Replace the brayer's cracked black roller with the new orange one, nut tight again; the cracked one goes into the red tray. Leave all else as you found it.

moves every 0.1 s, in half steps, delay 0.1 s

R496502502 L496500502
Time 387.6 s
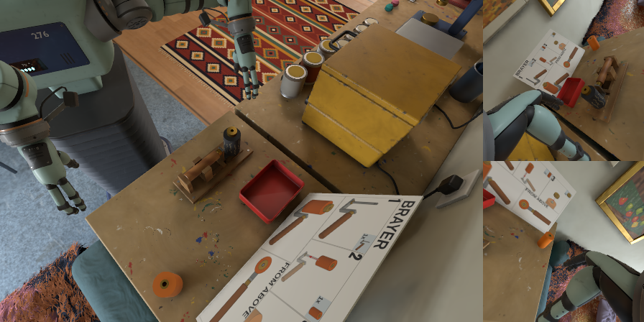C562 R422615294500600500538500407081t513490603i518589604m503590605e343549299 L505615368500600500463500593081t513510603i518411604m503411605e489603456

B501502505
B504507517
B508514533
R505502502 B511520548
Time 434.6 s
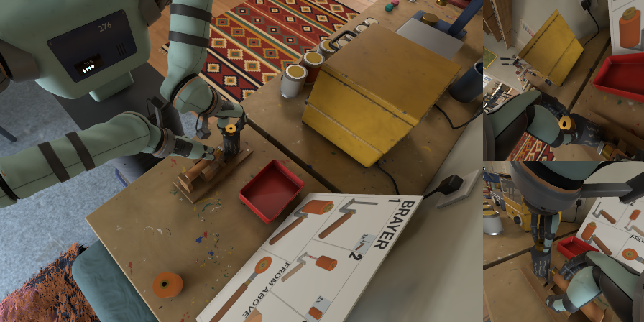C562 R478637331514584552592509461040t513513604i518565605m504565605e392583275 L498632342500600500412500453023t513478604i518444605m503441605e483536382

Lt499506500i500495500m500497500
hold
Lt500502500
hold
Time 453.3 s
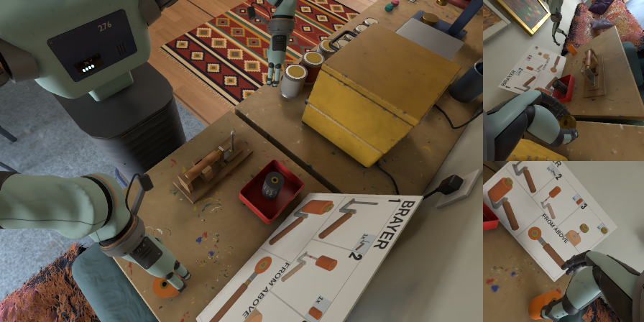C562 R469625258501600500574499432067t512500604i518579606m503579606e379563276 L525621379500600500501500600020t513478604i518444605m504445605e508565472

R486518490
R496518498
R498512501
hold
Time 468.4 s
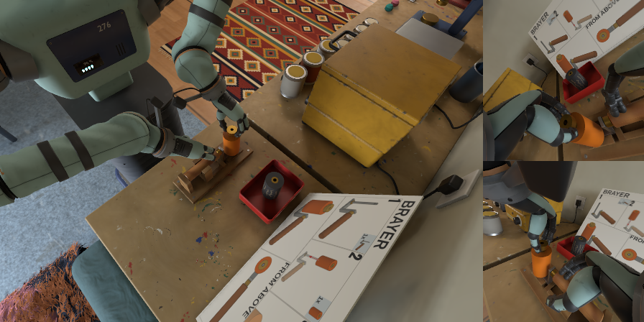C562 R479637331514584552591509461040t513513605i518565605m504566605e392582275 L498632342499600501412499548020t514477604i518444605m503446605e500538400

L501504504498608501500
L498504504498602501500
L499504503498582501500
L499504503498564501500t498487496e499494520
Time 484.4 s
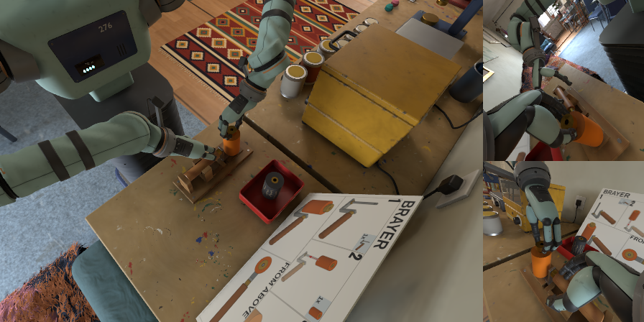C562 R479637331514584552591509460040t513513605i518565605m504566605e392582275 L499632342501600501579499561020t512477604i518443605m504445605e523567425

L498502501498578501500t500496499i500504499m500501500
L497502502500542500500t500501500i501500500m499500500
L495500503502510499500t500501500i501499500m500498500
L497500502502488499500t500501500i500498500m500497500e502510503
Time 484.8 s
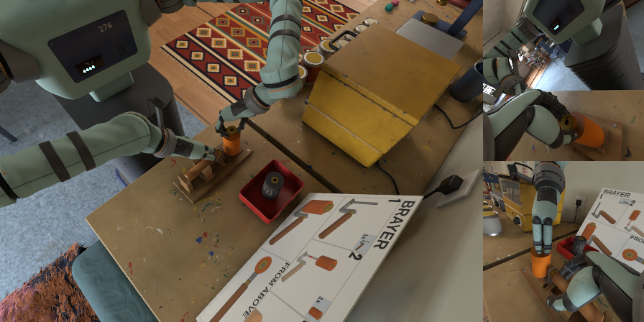C562 R479637331514584552591509461040t513513605i518565605m504566605e392582276 L499632342499600500598501518022t512479604i518443606m503445605e524578415

L498502501502452499500t500502500i500497500m500497500
L501504502501414497500t500504500i500495500m500495500
L499502503499396498500t500505500m500495500
L498500504499392498500
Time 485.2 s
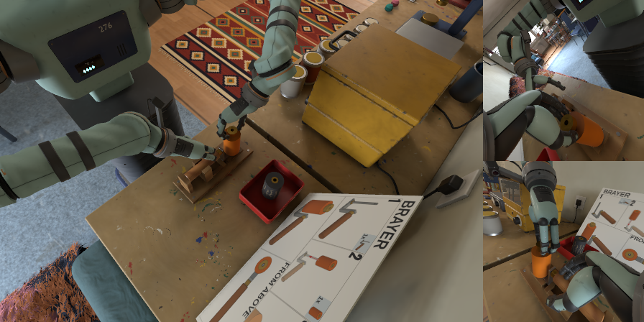C562 R479637331514584552591509461040t513513605i518565605m504566605e392582275 L499633342501600501580499560029t512482604i518439606m503440605e525577423

L498500501500396500500t500502500
L496500501498404501500
L496502501497408499500
L497500502499410498500
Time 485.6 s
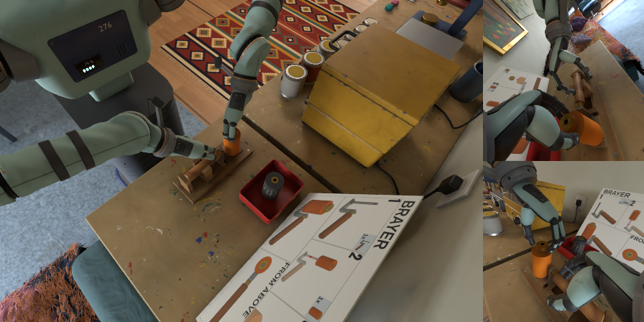C562 R479637331514584552591509461040t513513605i518565605m504566605e392582275 L499633343500600502516498599034t512484604i518437606m503438605e523567432

L497500502499408498500
L497500499499400498500
L497500499499394498500
L497500499499392498500e466452400
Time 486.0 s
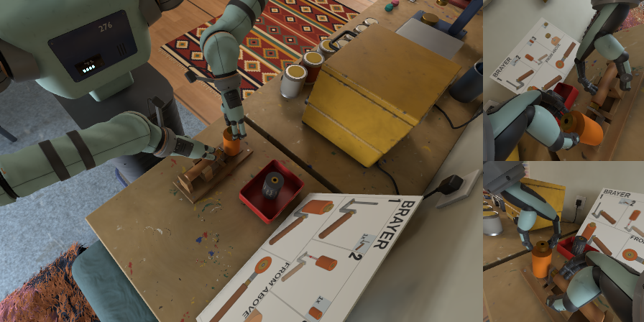C562 R479637331514584552591509461040t513513605i518565605m504566605e392582275 L499632343498600501446498584034t512484604i518437606m503438605e521562425

L494500499501390497500e446434387
L497500499502390496500
L498500501502392496500t501498500i499504499m500502500
L495502503505396497500t501496500i499506499m500505500e381420398
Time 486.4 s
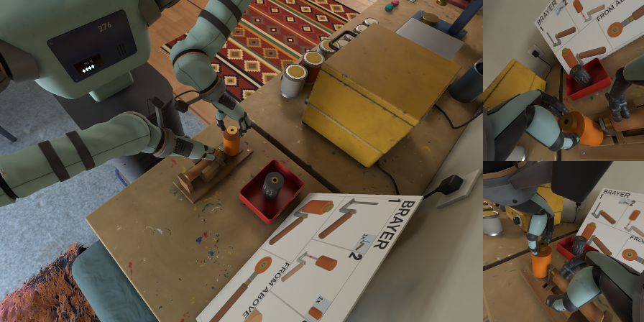C562 R479637331514584552591509461040t513513605i518565605m504566605e392582276 L498633342498600500402498518034t512484604i518437606m503438605e512551403

L498502504503402498500i500505500e341408398
L500494500499426496500t500496500i500499500m500505500e373442433
L499494498499458496500m500504500e432478465
L501498502501482497500t500497500
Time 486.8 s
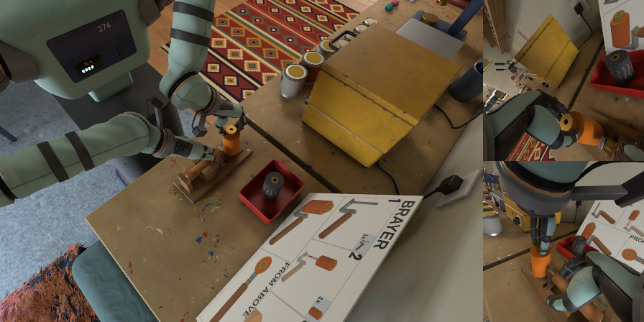C562 R478637330514584552592509461040t513513605i518565605m504566605e392582276 L498632342499600500410499457025t513480604i518440605m503443605e486536384

Lt500497500m501500500
Lt500501500m500501499
Lt500496499i500503500m500502499
Lt500491498i500506499m500504499
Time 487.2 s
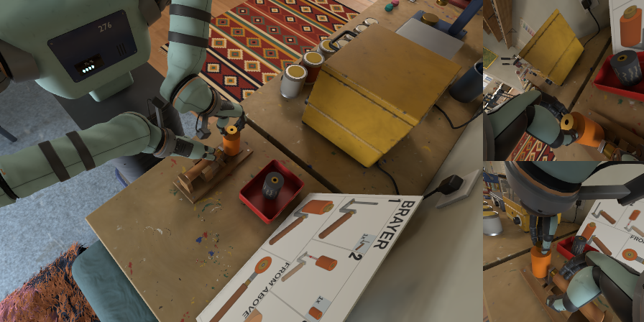C562 R479637331514584552591509461040t513513605i518565605m504566605e392582276 L498632342500600500412500452025t513479604i518439605m503444605e482536382

L499500503500506500500t501487497i500508499m500505499
L499500503500514500500
L502502503500544500500t500488497i500507498m500506498
L502502503498582501500t499491498i500505499
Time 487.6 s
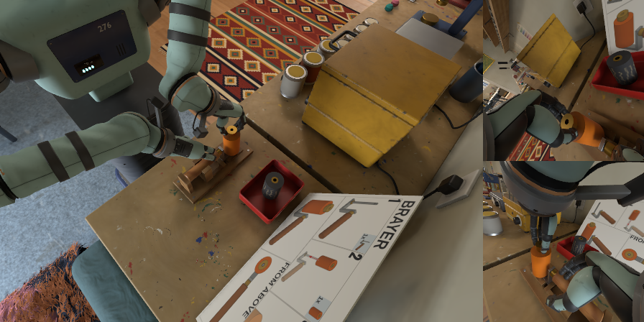C562 R479637330514584552591509461040t513513605i518565605m504566605e392582276 L498632342500600501408500461021t514477604i518442605m503445605e483535383

L499500503498604501500m501505499
L498502504498610501500t499489497e585514583
L499502503498610501500t499488497i499506498m501505498e609544601
L501502502498610501500m500506498
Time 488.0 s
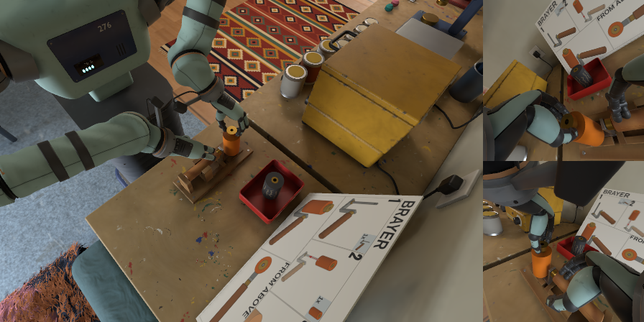C562 R479637331514584552591509461040t513513605i518565605m504566605e392582276 L498632342500600501407499537021t514477604i518442605m504445606e495535396

L501502502498610501500
L499500503498608501500
L499500503497592499500
L498502501498570501500e507504533
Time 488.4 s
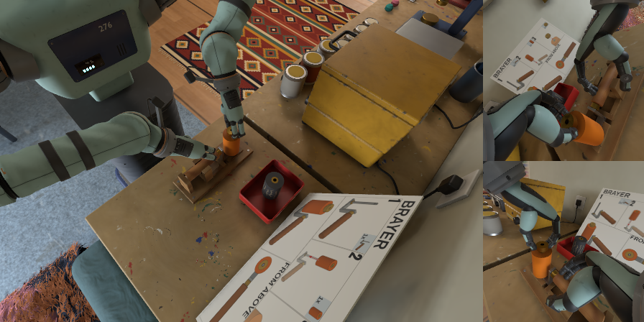C562 R479637331514584552591509461040t513513605i518565605m504566605e392582275 L499632342500600501455499589021t514477604i517442605m503445605e513546419

L497502502501560502500
L497502502500556500500e489484498
L499502498498552501500e506510506
L499502498498552501500
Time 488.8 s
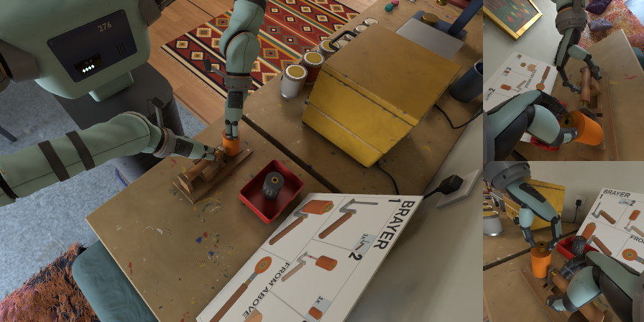C562 R479637331514584552591509461040t513513605i518565605m504566605e392582276 L499632343500600501507499600020t514477604i517442605m503445605e513545423

L497502499497554499500t497491498i500505499m501505498
L497500502500556500500
L497502502500568500500t498489497
L496502501500590500500t500489497i500507499
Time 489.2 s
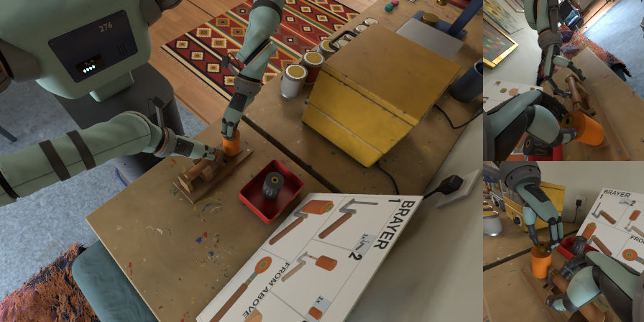C562 R479637331514584552591509461040t513513605i518565605m504566605e392582275 L499632342501600501547499588019t512476604i517442605m504447605e520558427

L496500501499606503500
L496502501499610503500i500508498m500505498e512576435
L497502499498586501500t500495499i500504499m500503499e505560437
L497502499500548500500t500501500i500500499m500499500
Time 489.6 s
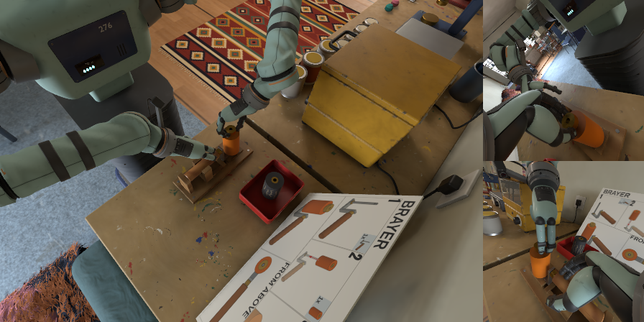C562 R479637331514584552591509461040t513513605i518565605m504566605e392582275 L499632342499600500595501531019t512476604i518442605m504447605e524574419

Li500499500
L496500505502494499500t500502500i500498500m500498500e502512503
L498502504502460499500t500502500i500497500m500497500e506512532
L501502502501420497500t500503500i500496500m500496500
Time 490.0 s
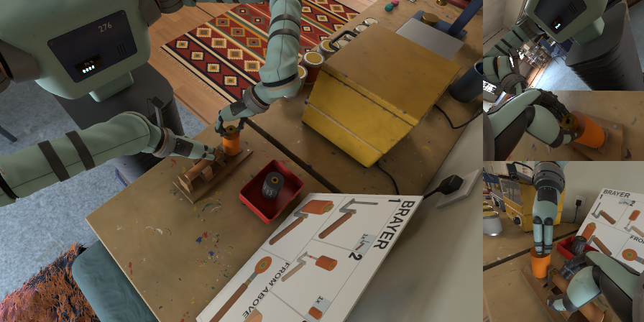C562 R479637331514584552591509461040t513513605i518565605m504566605e392582275 L498632342499600500598501520022t512478604i518441605m504445605e524579416

L499502503499396498500t500505500i500496500m500493500
L498502504499390498500i500499500
L498500501500396500500
L497500499498404501500t500502500
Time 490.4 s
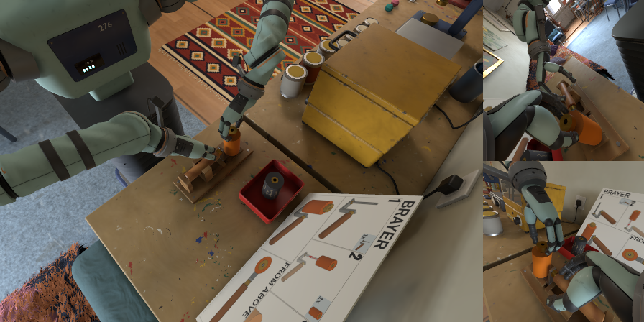C562 R479637331514584552591509461040t513513605i518565605m504566605e392582276 L499633343501600501561498579032t512482604i518437605m504439605e525574429

L496500501497408499500
L494500502497410499500e489464486
L496500501499408498500
L497498499499402498500
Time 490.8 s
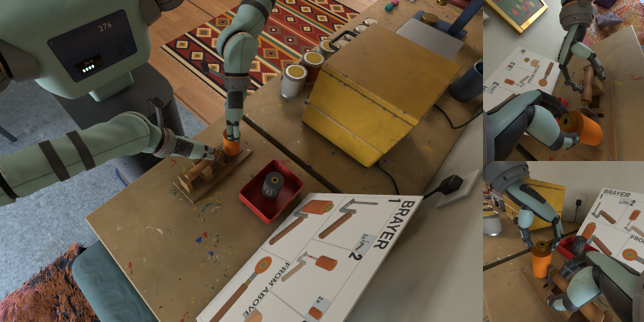C562 R479637331514584552591509461040t513513605i518565605m504566605e392582276 L499633343499600501495499600034t512484604i518437605m504437605e522565431

L497498499499394498500
L497500499499390498500
L496500501501392497500e450440390
L496500501501392497500
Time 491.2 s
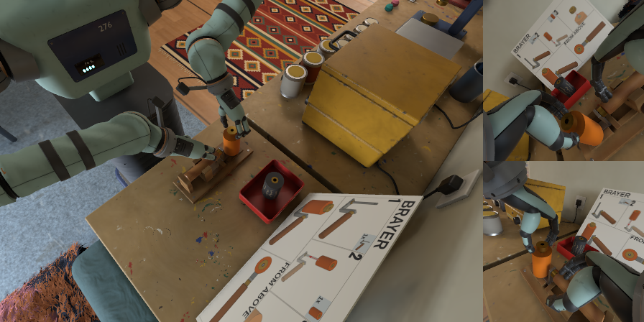C562 R479637331514584552591509461040t513513605i518565605m504566605e392582276 L499633343498600500419498559034t512484604i518437605m504437605e519559416

L498498501501390494500t500499500m500501500
L497502502505394497500t500495500i500504500m500505500e389424396
L497502502503400498500e346408400
L500494500499420496500m500505500e363434425
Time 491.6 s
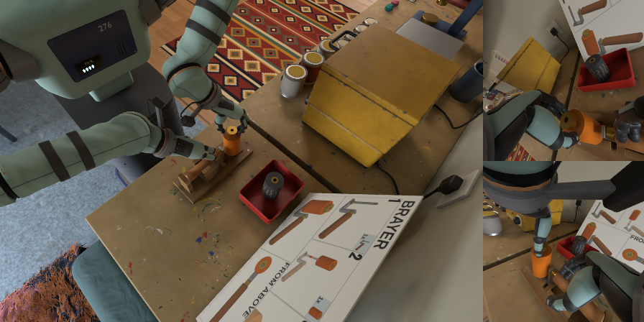C562 R479637331514584552591509461040t513513605i518565605m504566605e392582276 L498633343498600501402498483029t512481604i518439605m504440605e502544393

L502494499499452496500t500497500i500503500m500505500e422474460
Lt500497500i500504500
L502500503499504498500t500497500i500499500m500499500
L502500503499536498500i500501500m500501500
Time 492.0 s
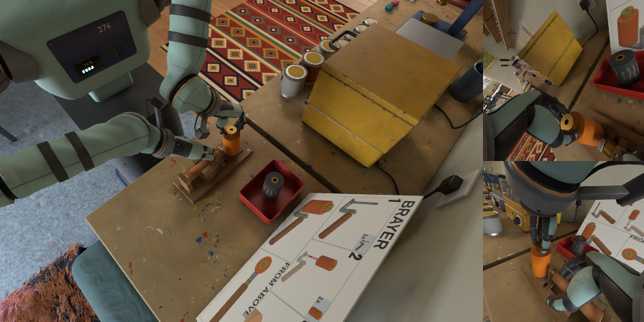C562 R479637331514584552591509461040t513513605i518565605m504566605e392582275 L498632342500600500411500455023t512479604i518442605m503444606e483536383

L499502503500576500500t501492498i500504499m500503499
L499502503500600500500t501487496i499508498m500505498
L501502504498608501500
L499502503498610501500t500489497i500509498m500505499e607536598
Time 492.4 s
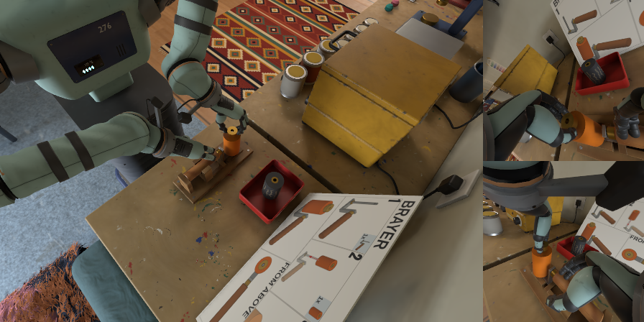C562 R479637331514584552591509461040t513513605i518565605m504566605e392582275 L498632342500600501401500512019t513476604i517442605m503445605e489534391

L499500503498610501500
L501500502498610501500
L498500501498610501500
L498500501498598501500
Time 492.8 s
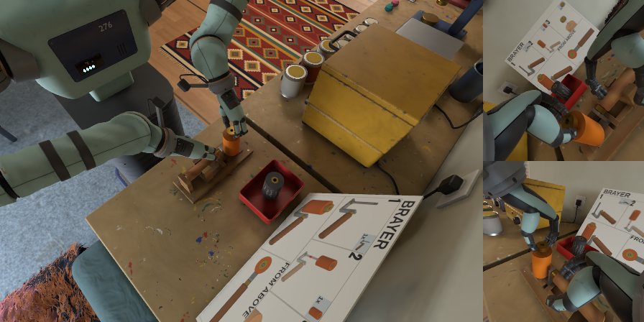C562 R479637331514584552591509461040t513513605i518565605m504566605e392582276 L499633342500600501442499582019t513476604i518443605m503446605e510543412

L498500501498576501500e510508541
L498502501498560501500
L497502502498556501500
L498500501500554500500e497496499
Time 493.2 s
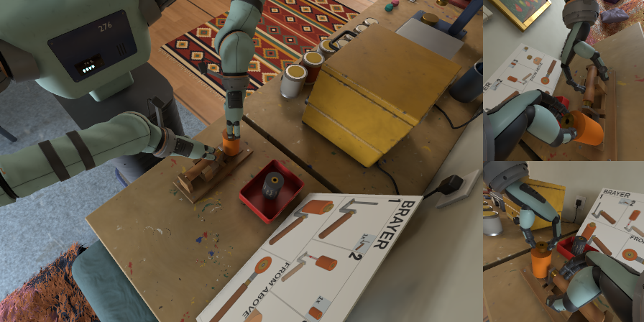C562 R479637331514584552591509461040t513513605i518565605m504566605e392582276 L499633343500600501495499600019t513476604i518443605m503447605e514546423

L498502497499552498500
L497502499498552501500t500491498i499507499m501502499
L497500502498552501500t500492498i499505499
L497502502500562500500
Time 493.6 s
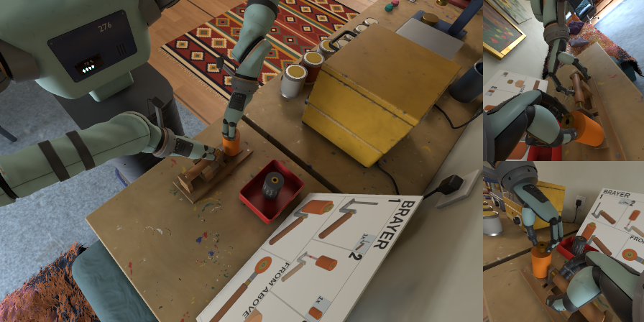C562 R479637331514584552591509461040t513513605i518565605m504566605e392582276 L499632342500600500534500594019t513477604i518443605m503446605e517553426

L497502502500584500500m500502499
L496500501500602500500t500491498i500507498m500503499
L497500499499608503500t500489497i500508498e515578438
L497502499499596503500t500494498i500505499m500502499e507568434
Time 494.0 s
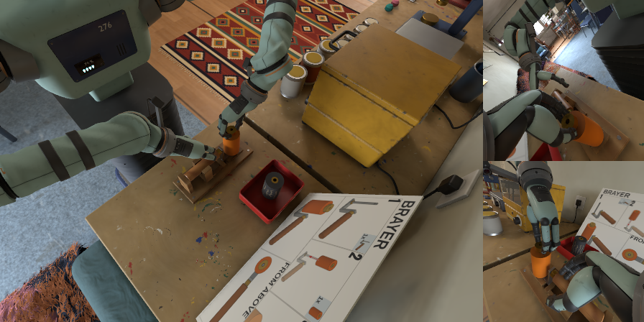C562 R479637331514584552591509460040t513513605i518565605m504566605e392582276 L499632342501600500579499562019t513476604i518443605m504446605e523569424

L496502501500560500500t500499500i500501500m500501500
L497500502501528497500t500501500i500499500m500499500
L497500502t500502500i500498500m500498500
Lt500502500i500498500m500497500
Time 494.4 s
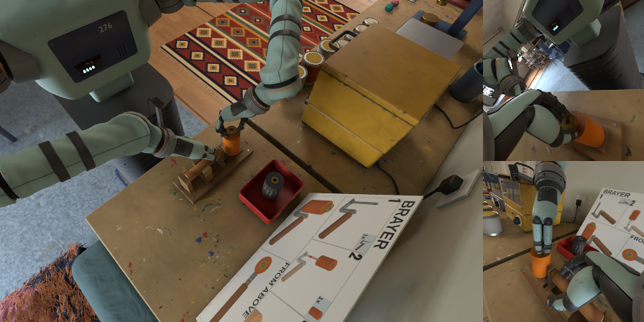C562 R479637331514584552591509461040t513513605i518565605m504566605e392582275 L499632342499600500599501517021t513478604i518442606m503446605e524578415

Lt500502500i500497500m500497500
Lt500505500i500496500m500493500
Li500498500
L497502502500500500500i500499500
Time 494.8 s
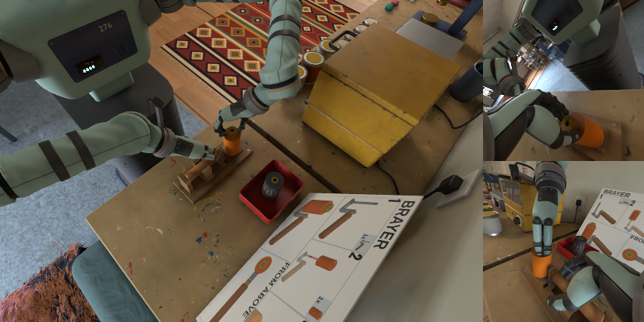C562 R479637331514584552591509461040t513513605i518565605m504566605e392582275 L499632342500600500599500516030t513482604i518438605m503440605e524578414

L497502502
hold
hold
L497502499500492500500
L497502499500478500500e504512514
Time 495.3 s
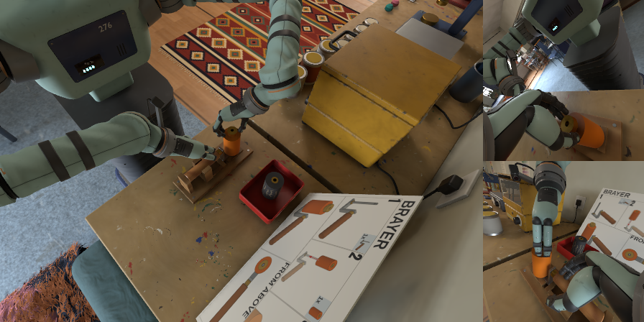C562 R479637331514584552591509461040t513513605i518565605m504566605e392582275 L498632342500600500599500517034t513484604i518437605m503437605e524578414

L498500501500444500500
L499500503500410500500
L499500506500394500500
L498500504499392498500
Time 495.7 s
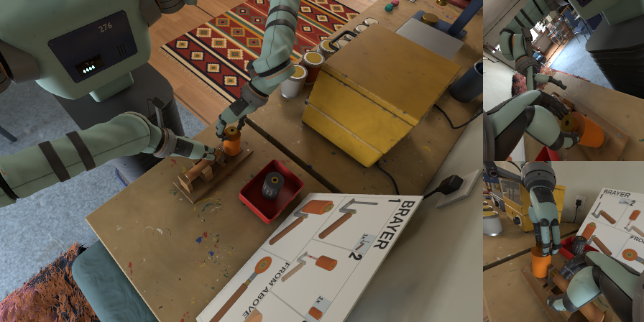C562 R479637331514584552591509461040t513513605i518565605m504566605e392582275 L499633342500600501578499563034t513484604i518437605m503437605e525577423

L498500501499398498500
L497500499498406501500
L496500501498410501500
L496500501499408498500
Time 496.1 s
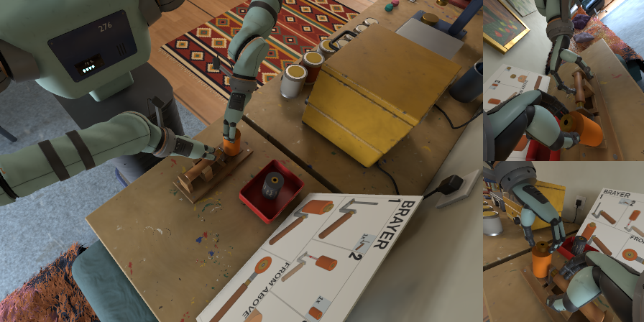C562 R479637331514584552591509461040t513513605i518565605m504566605e392582275 L499633342499600502513499599034t513484604i518437605m503437605e523567431

L496498501499406498500
L497498499499400498500
L498500501499394498500
L497500499499390496500e462450394
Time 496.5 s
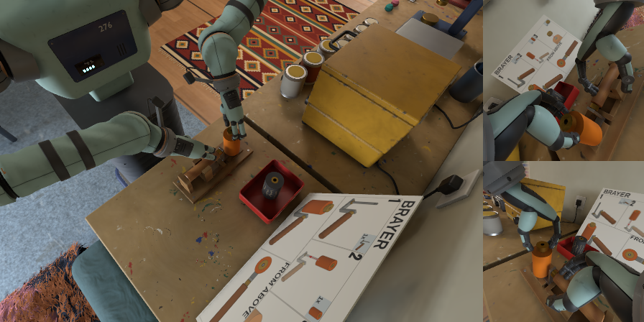C562 R479637331514584552591509461040t513513605i518565605m504566605e392582275 L498633343498600501443498582034t513484604i518437605m503437605e521562424

L497500499502390496500e442436385
L497498499502390496500
L497500502502392496500t500496500i500504500m500504500e417442399
L495502503503398498500t500495500i500505500m500505500e371418398
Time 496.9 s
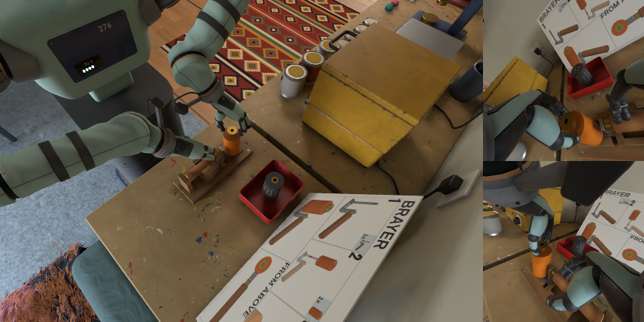C562 R479637331514584552591509461040t513513605i518565605m504566605e392582276 L498633342498600500401498513034t513484604i518438605m503437605e511551401

L497500502503406498500t500495500i500506500m500505500e343416406
L500496500499432496500t500496500i499500500m500505500e383454438
L500496500498464497500t500497500i500498500m500504500e443484471
L502498503500492500500t500497500m500501500
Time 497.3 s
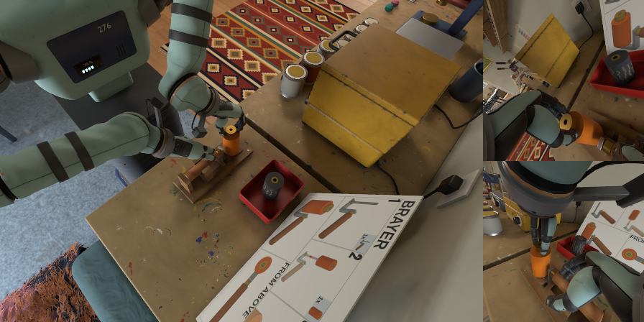C562 R478637330514584552591509461040t513513605i518565605m504566605e392582275 L498633342500600500410500456024t513479604i518441606m503443606e485536384

L502500503500514500500i500505499m500502499
L502502503502552499500t500496499i500507499
L501500502502590499500m500502499
L499500503498604501500t500494498
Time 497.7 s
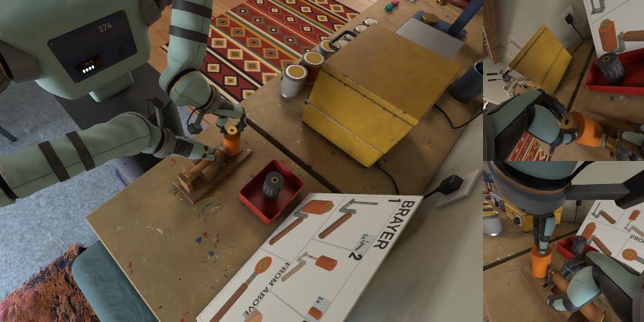C562 R479637330514584552591509461040t513513605i518565605m504566605e392582275 L498633342500600501402500480021t513478604i518443605m503444605e484535385

L498502504498608501500t500493498i499506499m500502499e594520586
L498502501498610501500t500492498e610546603
L501500502498610501500t500491498i500508498m500503499
L501500502498608501500t501490497i500509497
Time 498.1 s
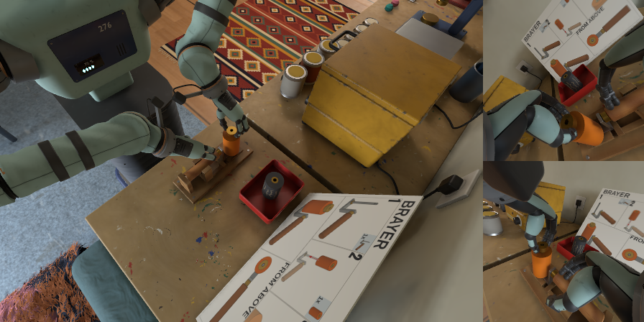C562 R479637331514584552591509461040t513513605i518565605m504566605e392582276 L498633342500600501413499550020t513477604i517443605m503445605e502539403

L498502501498606501500t501489497e549538590
L498500501498588501500t501488497i500510498m500504499
L498500501498568501500
L498502501498558501500
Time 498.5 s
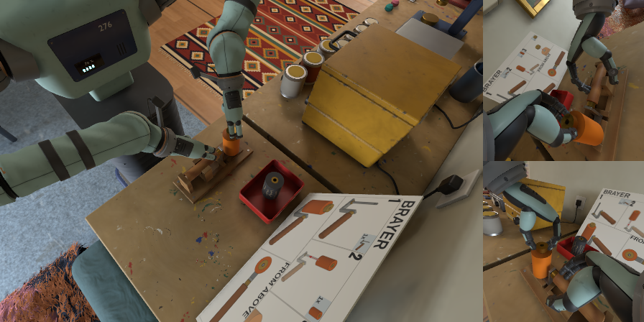C562 R479637331514584552591509461040t513513605i518565605m504566605e392582276 L498633342500600501478499598019t513477604i518443605m503446605e514547421

L498502501499554503500e487482494
L497502499500550500500e504508502
L498502497499550498500
L497502502500550500500
